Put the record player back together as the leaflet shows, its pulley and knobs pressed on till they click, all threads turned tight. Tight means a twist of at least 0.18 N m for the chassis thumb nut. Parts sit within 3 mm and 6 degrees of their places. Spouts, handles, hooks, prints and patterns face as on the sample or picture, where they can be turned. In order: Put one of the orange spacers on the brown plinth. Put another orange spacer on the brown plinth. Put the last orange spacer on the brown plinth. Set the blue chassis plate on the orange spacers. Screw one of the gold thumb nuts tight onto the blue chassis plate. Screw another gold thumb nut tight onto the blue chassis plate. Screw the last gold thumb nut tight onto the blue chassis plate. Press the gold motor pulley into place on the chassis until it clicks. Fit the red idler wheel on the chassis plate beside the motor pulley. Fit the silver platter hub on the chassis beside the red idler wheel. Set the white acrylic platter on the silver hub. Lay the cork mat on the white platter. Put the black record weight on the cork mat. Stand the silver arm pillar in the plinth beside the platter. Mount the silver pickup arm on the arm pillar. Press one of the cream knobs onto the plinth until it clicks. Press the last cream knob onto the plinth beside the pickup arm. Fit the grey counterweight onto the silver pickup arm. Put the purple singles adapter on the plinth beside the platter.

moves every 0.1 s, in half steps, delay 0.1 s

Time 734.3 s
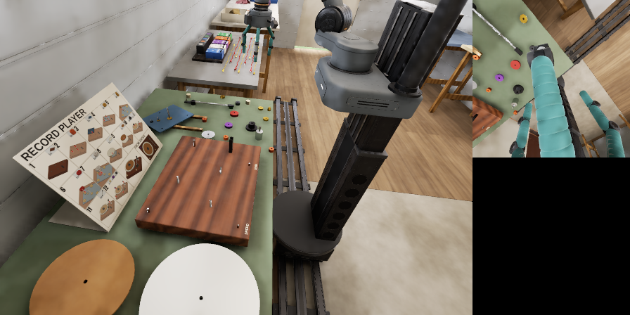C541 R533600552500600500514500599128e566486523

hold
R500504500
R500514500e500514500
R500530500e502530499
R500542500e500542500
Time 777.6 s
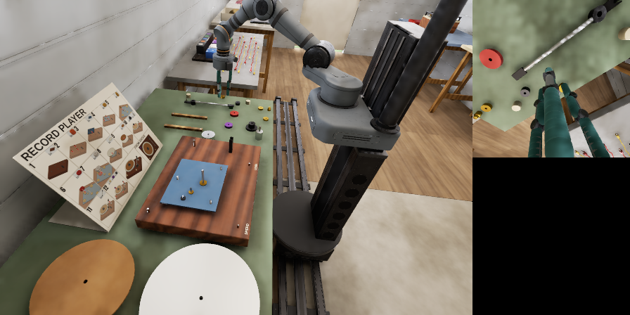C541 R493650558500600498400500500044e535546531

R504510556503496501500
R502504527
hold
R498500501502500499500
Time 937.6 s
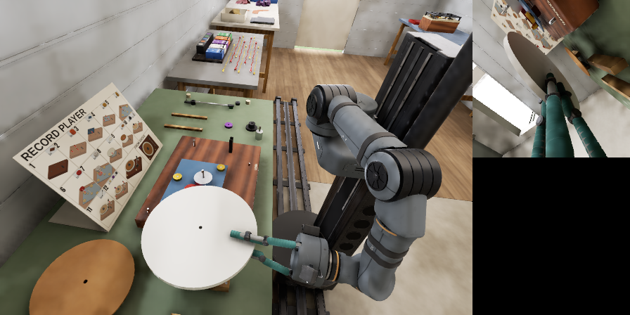C541 R506627330405502533502600499020e574568325

R491452603503518509500
R492454605503518508500e476474532
R492456605503518508500
R490454606503520508500
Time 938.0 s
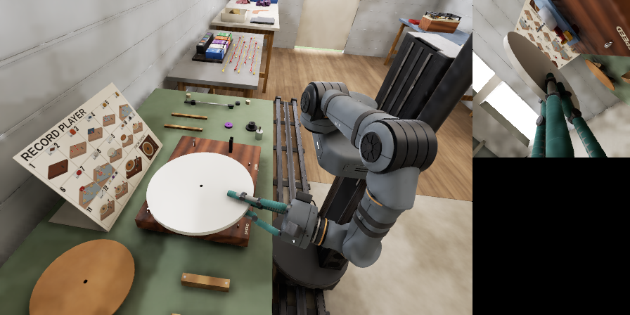C541 R504618352410501544501600499020e569558333

R492456599505518507500
R495466579505514507500
R498476552505510509500
R499486526
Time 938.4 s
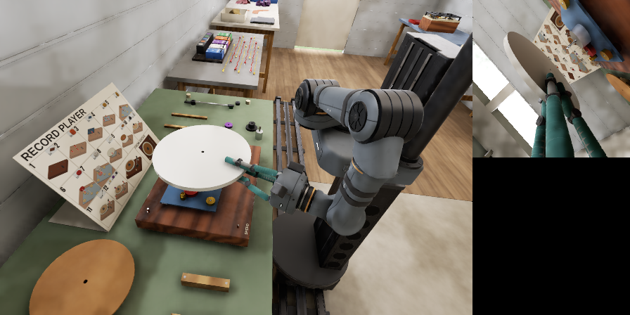C541 R502611371415501553501600500020e565552339

hold
R501496502
hold
R503496501505502507500
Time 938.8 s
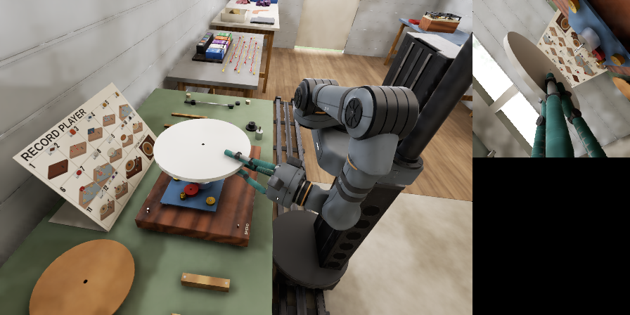C541 R502610373416499554499600501020e564552339

hold
hold
R500496500502498506500
hold
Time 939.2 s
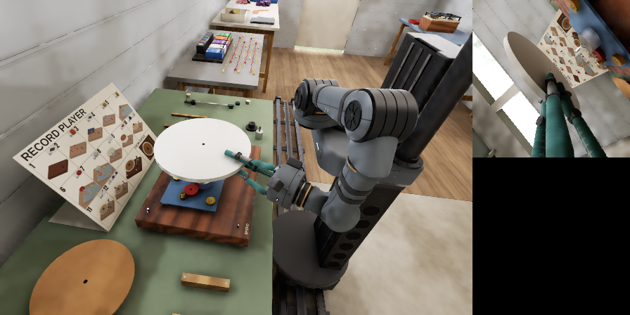C541 R502610373416498555499600501020e564553339

R500508500
R497532497
R496548495
R496554495
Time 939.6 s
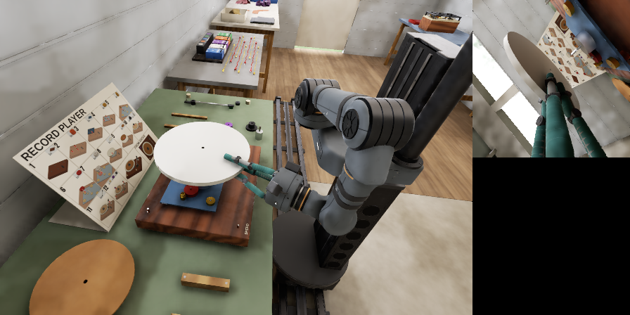C541 R501616372416497555498600501020e563560336

R499552496501500504500
R499552498
R499544498
R499526498
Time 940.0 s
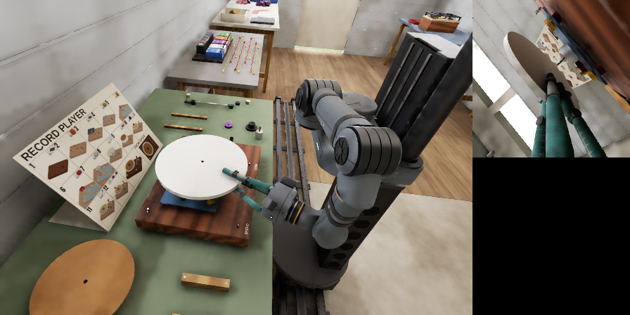C541 R501628371416498555498600501020e563571333

R500512500e496512506
R501508504e496510506
R501510504
R500510500
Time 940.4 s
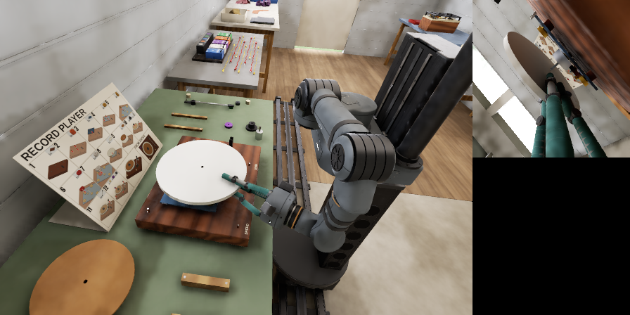C541 R501631372416498555498600501020e563574334

R500508500
hold
hold
hold
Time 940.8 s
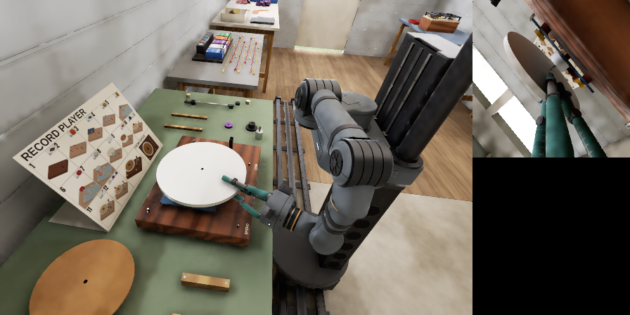C541 R501633371416498555498600501020e563575333

hold
hold
R501494502
R501492504
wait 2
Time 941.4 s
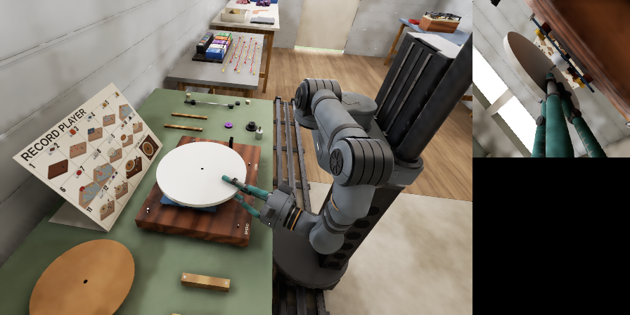C541 R501633372416498555498600501020e563575333

R501496502
R501498502
R501510502
R501522502
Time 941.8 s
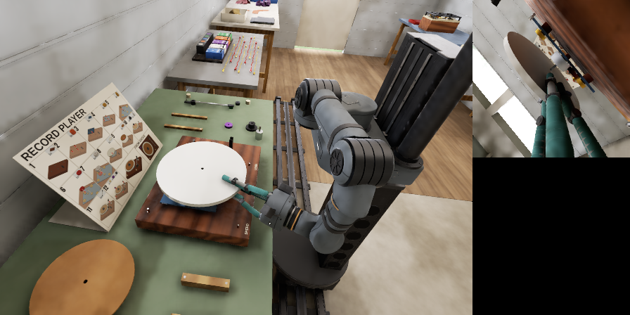C541 R501633372416498555498600501020e563576333

R501524502
R501520502
R501510502
hold
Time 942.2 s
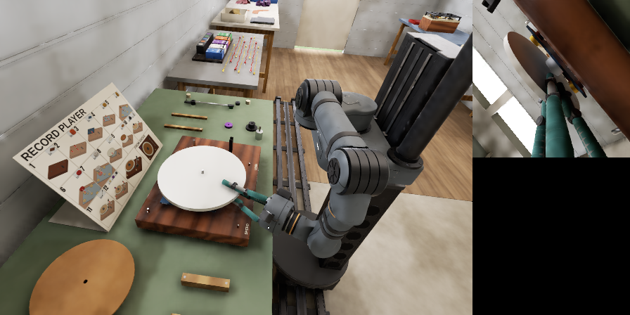C541 R501639372416498555498600501020e563581333

hold
R501498502500500500511
hold
R500500500
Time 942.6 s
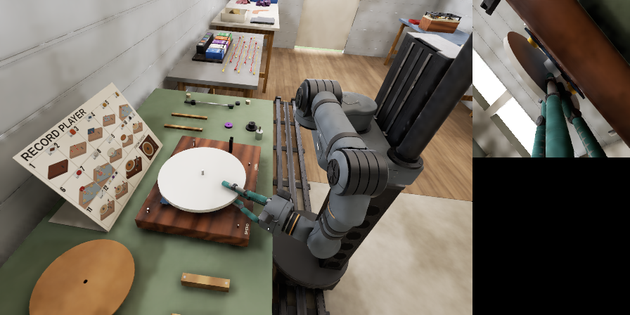C541 R501639372416499555499600500024e563580333

hold
hold
hold
hold
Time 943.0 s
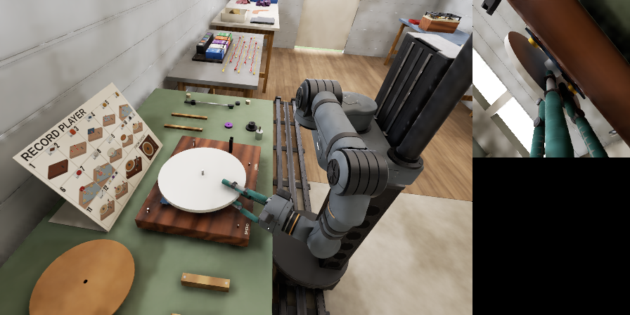C541 R501639372416498555498600501031e563581333

hold
hold
hold
R500502500
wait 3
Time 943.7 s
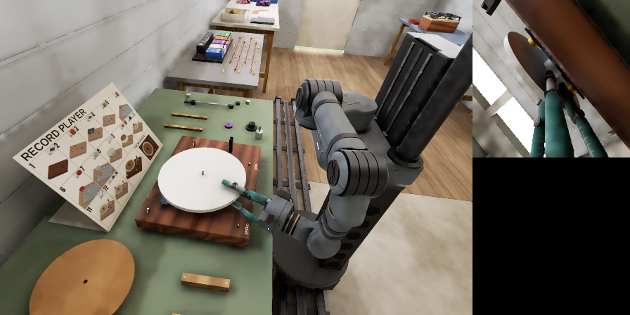C541 R501639372416498555498600501031e563582333

R510500492
R522500483500502500500
R535500472500504500500
R539500466500508500500
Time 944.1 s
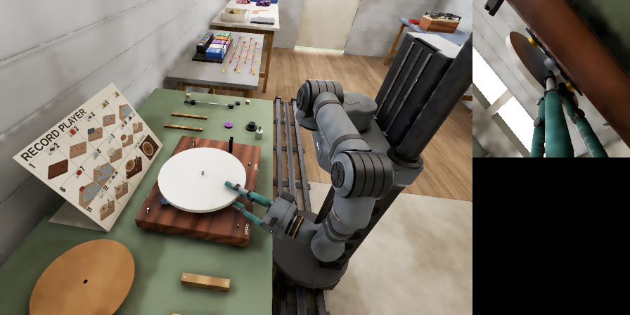C541 R505639368417498556498600501031e566582331

R533500458500512500500
R524500455500518500500
R517500460500516500500
R512500470500512500500
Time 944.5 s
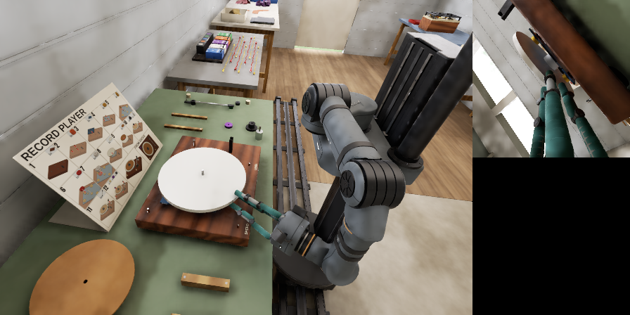C541 R511639359424498565499600501031e568583325

R507500485
hold
hold
R498500501500500500500
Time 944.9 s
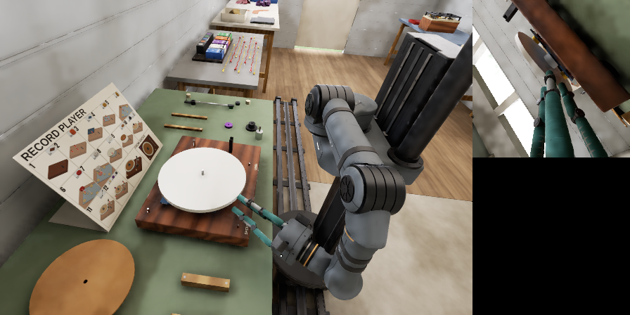C541 R512639357425498567499600501031e567584324

hold
R499490496500498500500
R497472492499494498500
R487458475498490494500
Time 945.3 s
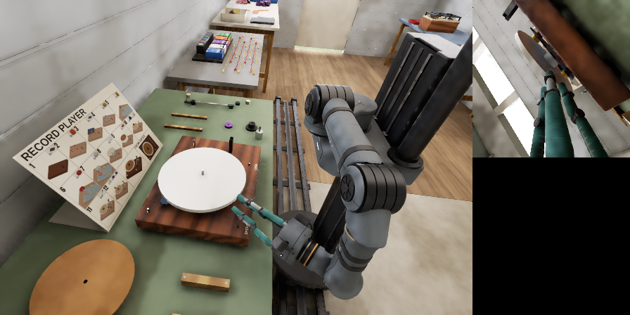C541 R511636357424499565499600501031e568580324

R471454449495484491500
R452470428494482489500
R439498420495480487500
R428520420495478487500e467506508
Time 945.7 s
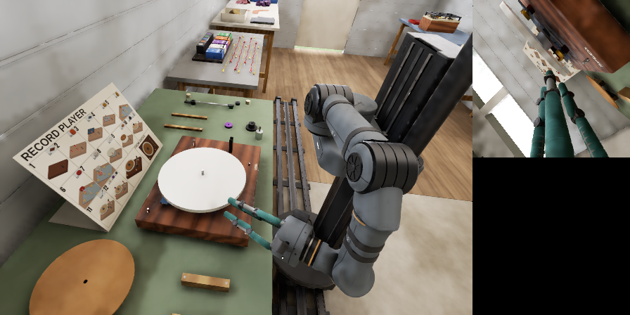C541 R502631343417508555508600497031e565570325

R423526424496478489500
R417528431496478489500
R416528433493478488500
R413528436493478488500
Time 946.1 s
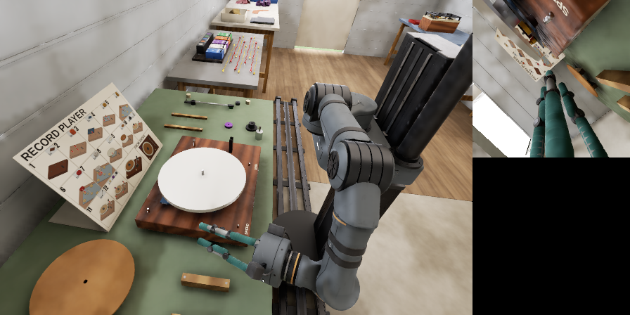C541 R485636328411518542517598495031e556573327

R409530438493476488500
R409530440495476487500
R413528438495476487500
R420538438493476488500
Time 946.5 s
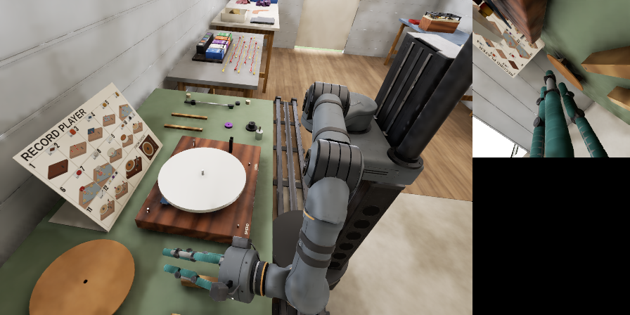C541 R466641315408527527527596495031e545576330

R428554443493478486500
R447562455493480488500
R474558476495486493500
R495542491497490497500
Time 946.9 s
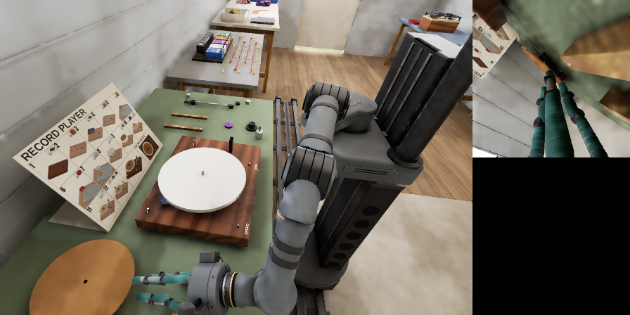C541 R454653306407535515534594495031e539584332

R501520497
R500506500499498498500
hold
hold
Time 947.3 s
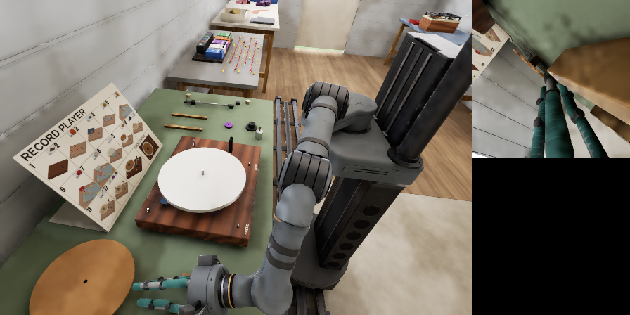C541 R454655306407536512535593495031e539585333

R489506504
R477512506
R463512509
R460506506
